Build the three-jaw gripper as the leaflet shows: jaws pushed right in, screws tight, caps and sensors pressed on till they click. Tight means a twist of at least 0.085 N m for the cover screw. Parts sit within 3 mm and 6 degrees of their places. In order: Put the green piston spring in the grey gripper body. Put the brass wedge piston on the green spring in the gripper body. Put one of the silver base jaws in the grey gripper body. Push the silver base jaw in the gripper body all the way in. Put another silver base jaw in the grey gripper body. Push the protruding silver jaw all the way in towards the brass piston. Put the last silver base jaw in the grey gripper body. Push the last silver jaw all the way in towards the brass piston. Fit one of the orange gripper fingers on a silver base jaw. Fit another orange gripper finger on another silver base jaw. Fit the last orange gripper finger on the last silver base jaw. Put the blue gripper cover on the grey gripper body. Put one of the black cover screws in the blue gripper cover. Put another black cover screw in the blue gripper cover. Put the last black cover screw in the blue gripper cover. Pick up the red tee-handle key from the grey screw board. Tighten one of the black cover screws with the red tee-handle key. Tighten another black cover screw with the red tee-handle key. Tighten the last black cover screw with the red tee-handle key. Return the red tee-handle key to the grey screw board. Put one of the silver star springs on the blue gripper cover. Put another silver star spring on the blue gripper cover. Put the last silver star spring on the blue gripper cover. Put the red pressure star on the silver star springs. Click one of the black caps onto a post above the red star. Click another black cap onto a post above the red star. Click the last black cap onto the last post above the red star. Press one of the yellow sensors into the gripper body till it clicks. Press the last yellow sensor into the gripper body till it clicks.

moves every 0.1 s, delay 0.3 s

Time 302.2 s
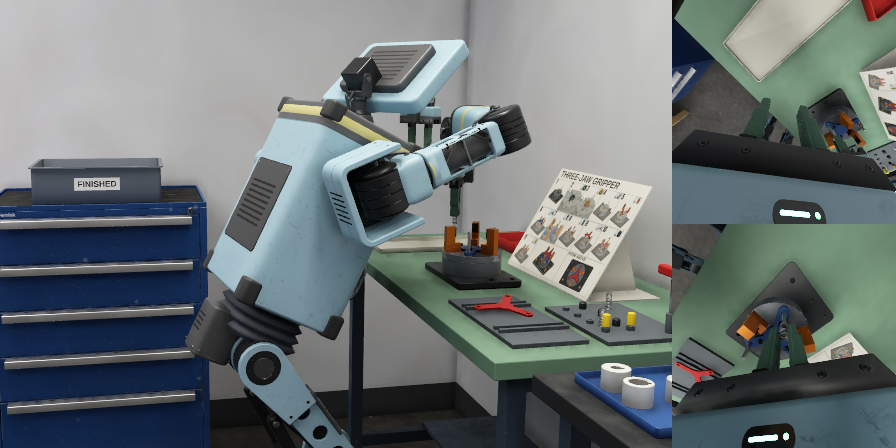C510 R578585780499600499529501596012e593525705 L562549843500600500577500436038e494527862

hold
hold
R499508500
R500516500
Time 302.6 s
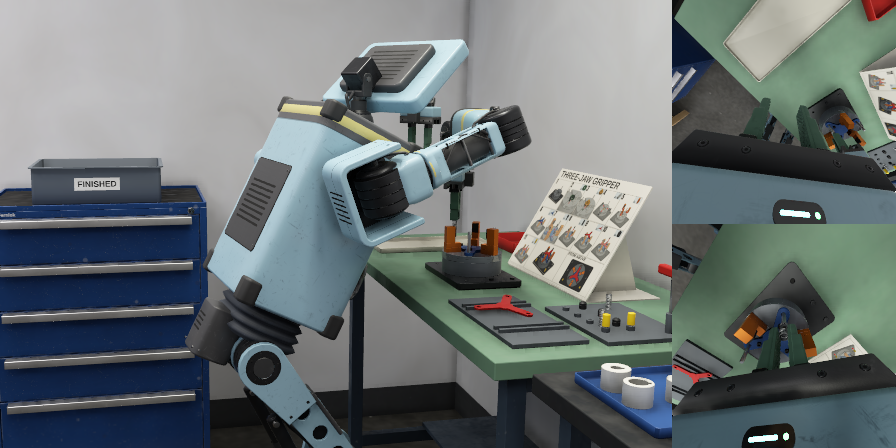C510 R578587780499600499529501596012e593525705 L562549843500600500577500436038e494527862

R500520500
R500519500
R500517500
R500513500
